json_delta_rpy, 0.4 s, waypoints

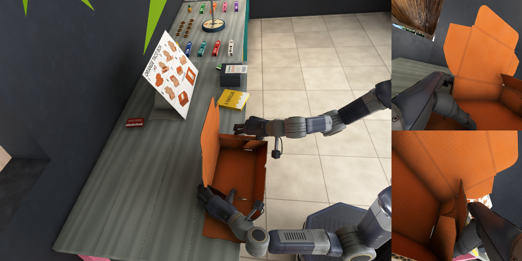R 566 -24 61, 34 -37 -87, 94 13 31, 83, tips 14 -3 125, 24 95 125, 6 96 125, -10 40 66, -22 39 60. L 601 235 30, 44 -80 -40, -87 -28 -41, 96, tips 25 15 122, 21 -100 126, 4 -107 125, -13 -107 122, -28 -105 102. Base. Camera 354 710 874, 37 -60 -70, -90 -42 -12

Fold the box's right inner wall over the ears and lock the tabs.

{"right": {"position": {"x": -11.5, "y": -6.9, "z": -1.6}, "rotation": {"roll": -2.1, "pitch": 1.0, "yaw": 5.6}, "grip": 0.86, "thumb": {"thumb_x": 1.7, "thumb_y": 1.1, "thumb_z": 0.2}, "index": {"index_x": 2.1, "index_y": 1.1, "index_z": 1.0}, "middle": {"middle_x": 0.0, "middle_y": 0.2, "middle_z": 0.0}, "ring": {"ring_x": 0.0, "ring_y": 0.0, "ring_z": 0.1}, "little": {"little_x": 0.2, "little_y": 0.1, "little_z": 0.1}}, "left": {"position": {"x": 1.9, "y": -0.9, "z": -8.1}, "rotation": {"roll": 1.2, "pitch": -1.1, "yaw": -0.1}, "thumb": {"thumb_x": -19.9, "thumb_y": -0.2, "thumb_z": -2.1}, "index": {"index_x": 0.0, "index_y": 1.9, "index_z": 1.0}, "middle": {"middle_x": 0.0, "middle_y": 0.5, "middle_z": 0.0}, "ring": {"ring_x": 0.0, "ring_y": -0.2, "ring_z": -0.1}, "little": {"little_x": -0.1, "little_y": 0.2, "little_z": 0.1}}, "base": {"forward": 0.1, "left": 0.0, "turn_left": 0.0}}
